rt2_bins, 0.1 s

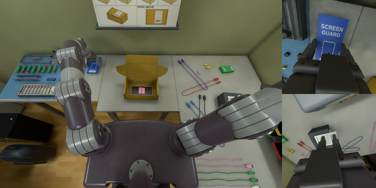R 235 -618 965, 1 -3 -100, -99 16 -1, 25. L 625 365 822, 18 -1 -98, -4 -100 0, 79. Base. Head 0 63. Camera 6 -1 1538, 45 0 -89, 0 -100 0

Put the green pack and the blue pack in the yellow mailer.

0 128 128 128 128 128 128 188 128 129 144 130 124 128 47 128 128 128 128 128
